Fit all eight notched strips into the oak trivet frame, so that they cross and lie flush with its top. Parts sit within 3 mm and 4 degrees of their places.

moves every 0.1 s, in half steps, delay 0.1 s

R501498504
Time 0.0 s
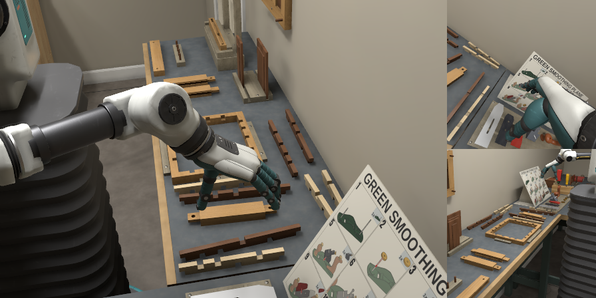C533 R495637419500600500599500514096t515488623i521606624m504606625r487607622l472604602e397587382

Rm500498500
Ri498500500m500481499r500489501l500498501
Ri496500500m500456485r500458494l502476507
Ri495500500m502446462r502437467l506446496
Rm502461457r503452448l507440467
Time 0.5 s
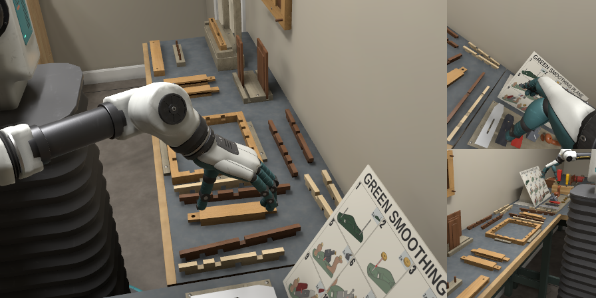C533 R495637420500600500599500514085t515488623i518605624m504570616r487574619l473587608e397587382

Ri498500500m502484471l505464455
Rl501491466
Rm500499494l500501485
Rm500500495r500500498l500501496
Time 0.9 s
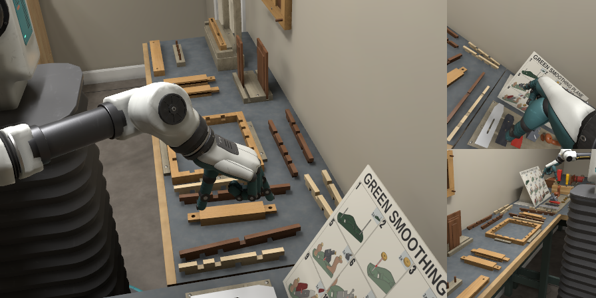C533 R495637420500600500599500514072t515488623i515605624m506543579r490540571l479538563e397587382

Rr500500496l500501498 B500500504
Rr500500498 B499498513
Rr500500498 B498496526
B497494539
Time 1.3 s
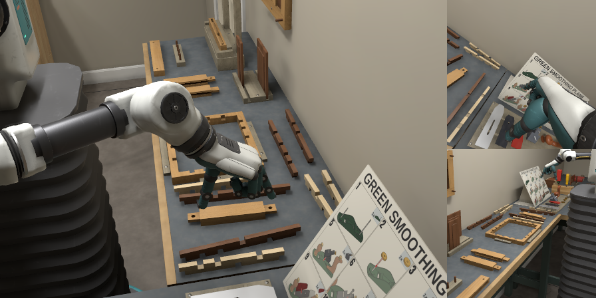C533 R497637422500600500599500516072t515488623i515606624m506543574r490540568l478539560e402587382

R502498500 B497493550
Rr500500499 B497492559
B496490567
B496489574
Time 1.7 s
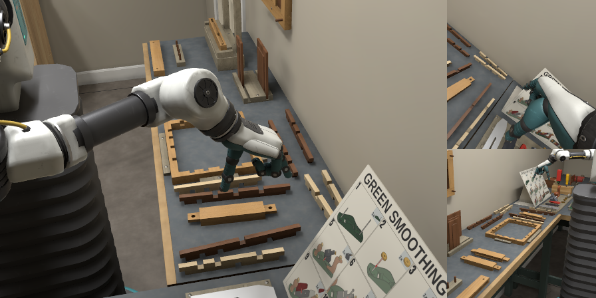C533 R508637439500600500595500531072t515488623i515606624m506543574r490540566l478539560e421587385

B496489577
B496489579
B495489576
B495489574
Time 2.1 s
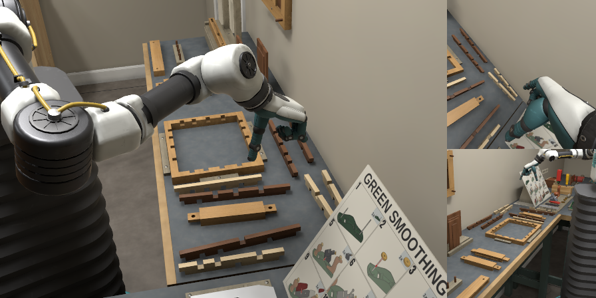C533 R519637466500600500586500552072t515488623i515606624m506543574r490540566l478539560e447587394

B496491567
B497492561
B497493550
B498494538
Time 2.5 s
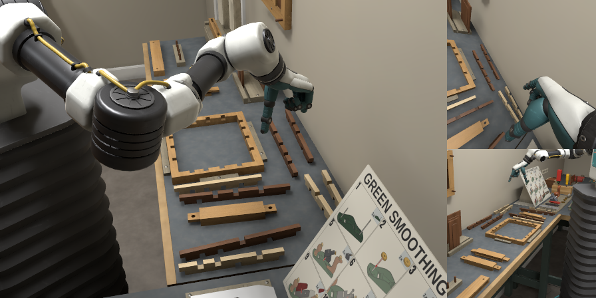C533 R523637491500600500574500567072t515488623i515606624m506543574r490540566l478539560e465587406

B498496525
B499498513
B499499507
B498499513
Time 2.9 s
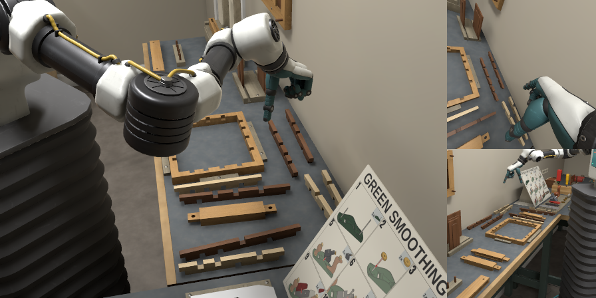C533 R523637499500600500569500572072t515488623i515606624m506543574r490540566l478539560e469587409

B496499526
B495497540
B493496551
B492495561
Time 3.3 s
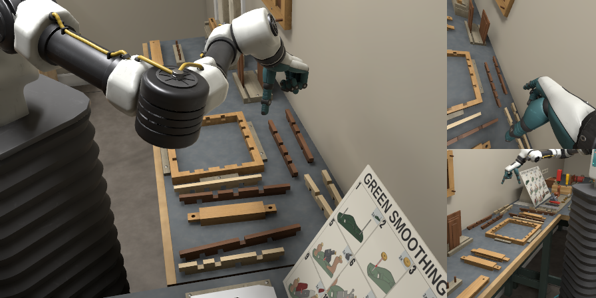C533 R521637511500600500563500578072t515488623i515606624m506543574r490540566l478539560e477587418

B490495569
B490494574
B489494578
B490494577
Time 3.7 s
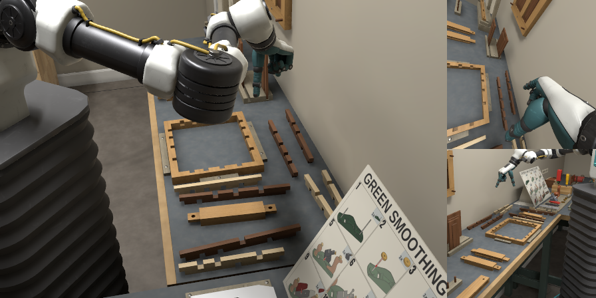C533 R513637536500600500545500589072t515488623i515606624m506543574r490540566l478539560e489587437

B490494577
B490494573
B490495567
B492496558
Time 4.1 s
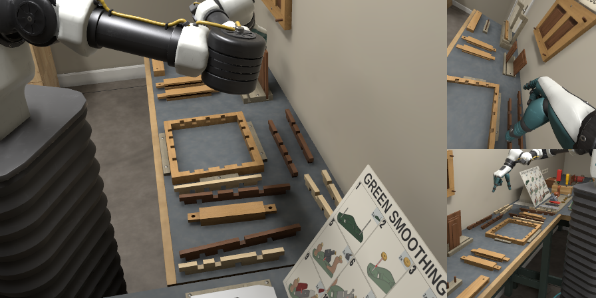C533 R500637561500600500525500597072t515488623i515606624m506543574r490540566l478539560e497587458

B494497549
B495497537
B496498526
B498499512
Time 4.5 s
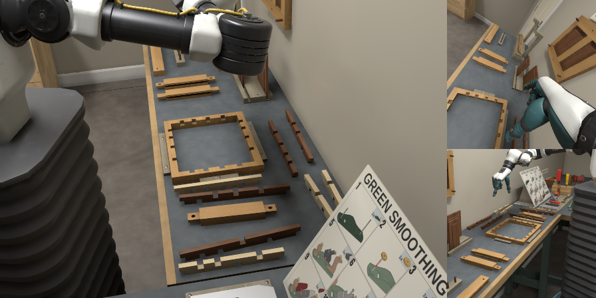C533 R488637574500600500512500599072t515488623i515606624m506543574r490540566l478539560e500587471

hold
hold
B500500500
hold
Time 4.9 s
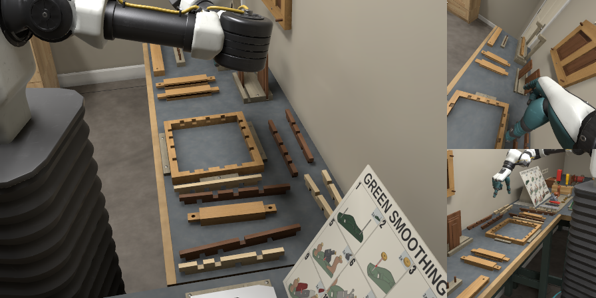C533 R487637575500600500511500599072t515488623i515606624m506543574r490540566l478539560e500587471

hold
hold
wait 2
R502500500500504500500
R514508498498514500500e495516497
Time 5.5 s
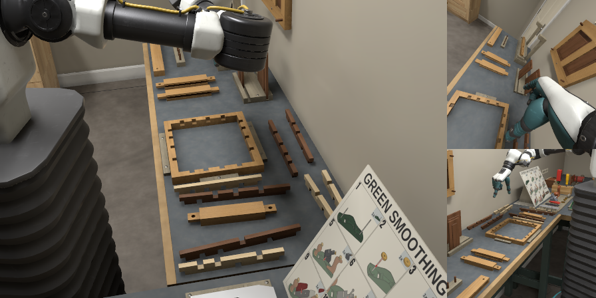C533 R487637575500600500511500599072t515488623i515606624m506543574r490540566l478539560e500586471

R532522496498528500500e487542492
R547536489498544502500
R562548481496556503500
R569558470496568503500
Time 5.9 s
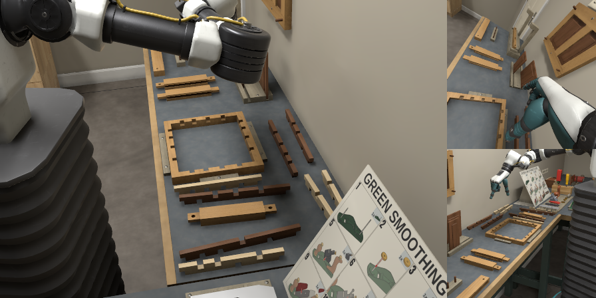C533 R495643573498600499534502594072t515488623i515606624m506543574r490540566l478539560e497598470

R567566460498576502500
R564574449498582500500
R555572444498580498500
R544570439499576496500
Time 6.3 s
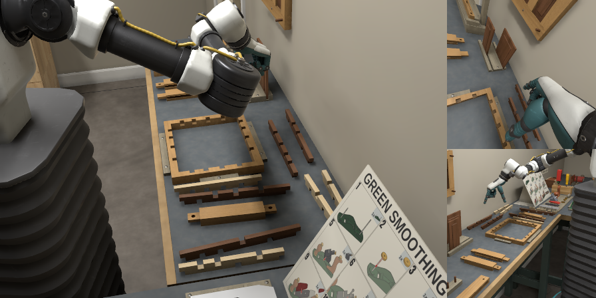C533 R509657565495600499577504564072t515488623i515606624m506543574r490540566l478539560e489614467

R532560441499568494500
R519548449499556492500
R509534462499540494500
R503518477499524496500
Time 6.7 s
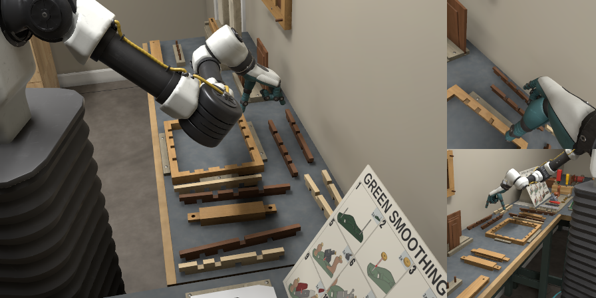C533 R515669553499600500597501523072t515488623i515606624m506543574r490540566l478539560e480625466

R501506490
hold
hold
hold
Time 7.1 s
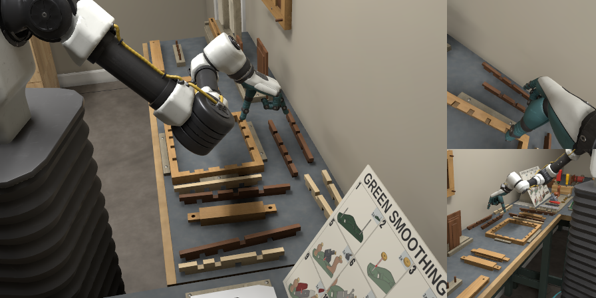C533 R516671551500600500599500517072t515488623i515606624m506543574r490540566l478539560e479626466

hold
hold
R496494503
hold
R496494503
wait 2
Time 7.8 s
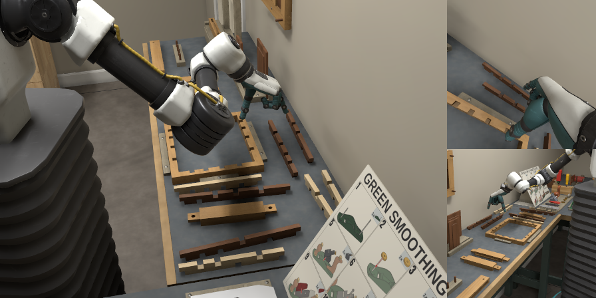C533 R516671551500600500599500517072t515488623i515606624m506543574r490540566l478539560e479626466

hold
Rt500510502i500490502
R500498498t500512502i500489502
R503498495t500514501i500486501
R509496495t500510500i500489500
R513496492t500508499i500490499
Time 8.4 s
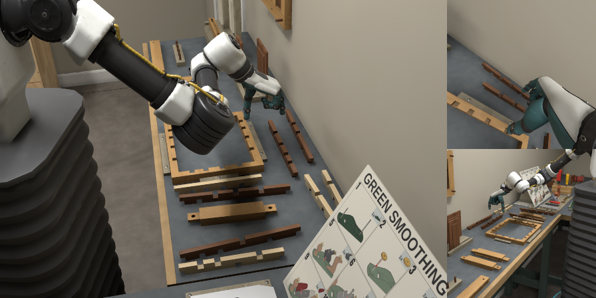C533 R516671551500600500599500517050t515502625i515591626m506543574r490540566l478539560e481624465

R515496490t500509499i500490499
R518498487t500510500i500488500
R518498487t500511500i500488500
R518498487t500510500i500488500
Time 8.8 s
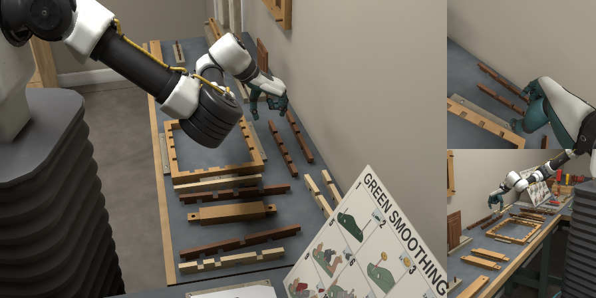C533 R520671549500600500599500517031t515514624i515576625m506543574r490540566l478539560e485618463

R517500490t500509500i500493500
R518510487498500498500t500509500i500496500
R519524489t500499500i500499500
R517540490t500503499i500493499m500500499r500500499l501500499
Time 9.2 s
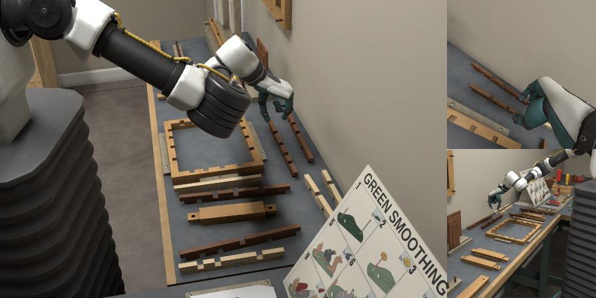C533 R524673546500600500599500517015t515525625i516568625m506543574r490540566l478539560e487615461

R513550492t500504500i500497500m500500501r500501500l501500500
R509552493t500505499i500498499m500501500
R503548495t500503500i500501500m500500501
R500532498t500502500i500497500m500500499l500500499
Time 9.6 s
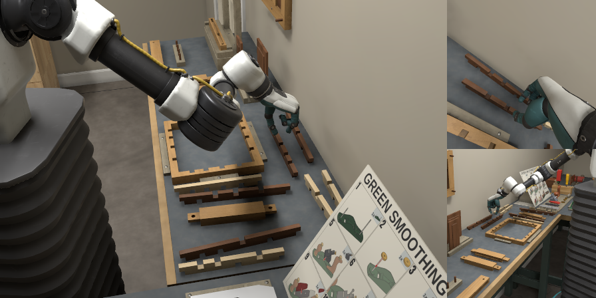C533 R527683544500600499599500517011t515528624i516564625m506544574r490541566l479539560e481624462

R498516502t500506499i500492499m500500497r500500497l500500497
R498504502t500502500i500499500m500501500r500499500l500499500
Rt499498501i499504501m500500502l500500501
Rm500500502
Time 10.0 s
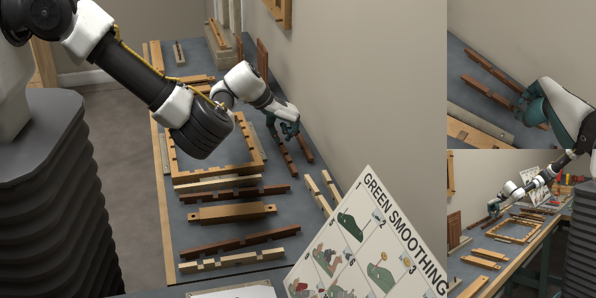C533 R527687544500600499599500517006t515532624i516561625m506544573r490540565l479539559e479626463

Rt500498500
Ri500501500
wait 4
R498502498
R498508498
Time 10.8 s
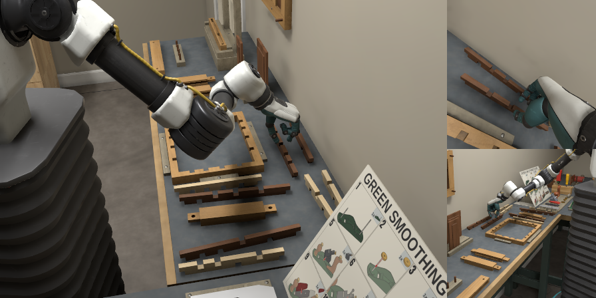C533 R527687544500600500599500517010t515529624i515564625m506544574r490540566l479539560e478626463

R498520498
R498526500502502500500
R498522498
R498512500
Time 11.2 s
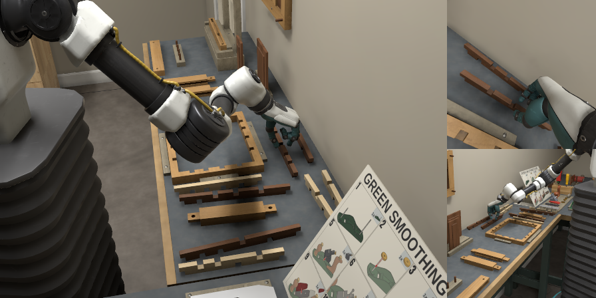C533 R527692544500600500599500516010t515529624i515564625m506544574r490540566l479539560e475630464

R498504500
R498500500
hold
hold
Rt500504500i500495500
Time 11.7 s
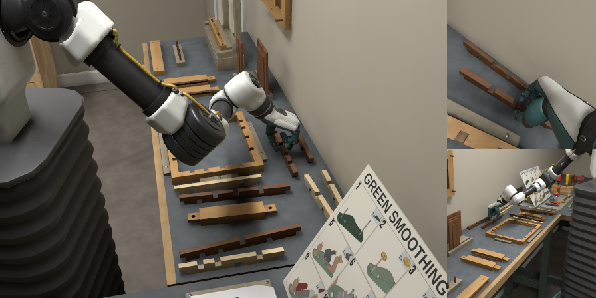C533 R527693544500600500599500516010t515529624i515564625m506544574r490540566l479539560e475630464

hold
Rt500504500i501495500
Rt500503500i501494500
Rt500503500
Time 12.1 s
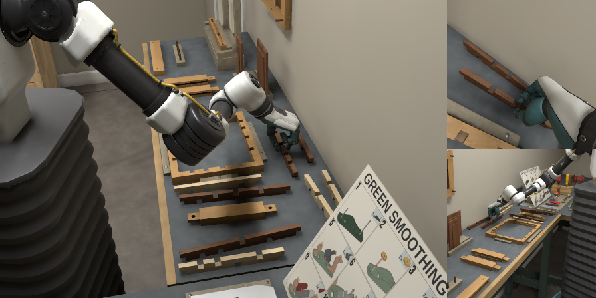C533 R527693544500600500599500516003t515533624i516559626m506544574r490540566l479539560e475630464

Rt500499500i500498499
Rt500504499i500495498m500500499r500501499
Rt501510497i502491496m500500497r500500497l500500497
Rt501514496i502488496
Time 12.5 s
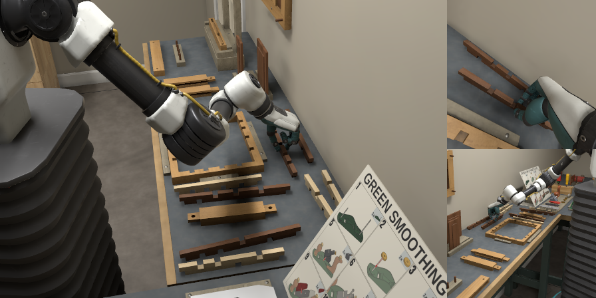C533 R527693543500600500599500516002t515533624i516556625m506544573r490540565l479539559e475630464

Rm500500497r500500497
R498492500m500500497r500500497l501501498
R498484500m500500497r500500497l501501498
R496468503500498500500m500500497r500500497l501501498
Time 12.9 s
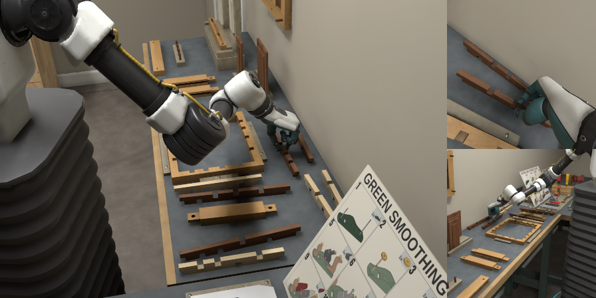C533 R527692543500600500599500516001t515534624i516556625m506544569r491540561l479540555e475630463

R497448505500494500500t502512496m500500497r500500497l500500498
R490442514500482500500
R481456523500466500500m500500497r499501498l500500498
R472474534500446500500
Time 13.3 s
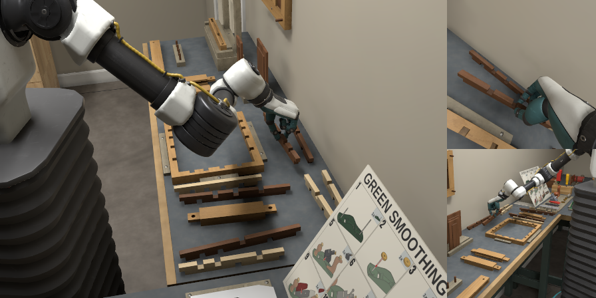C533 R526683546500600500596500528001t515535624i516556625m506544566r490540558l479540553e482621460

R464488543500430500500m500500497l500501498
R458496546502418502500m500501498r500501499
R456498544502414502500
R457496540502414502500
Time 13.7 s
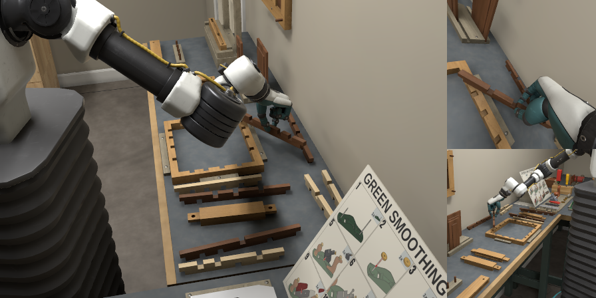C533 R518682555500600501568500574001t515535624i516556625m507545563r490541557l478541551e486615458

R458496534502420502500r500502499
R461496528502424502500
R463496521502428502500
R464496519502430502500
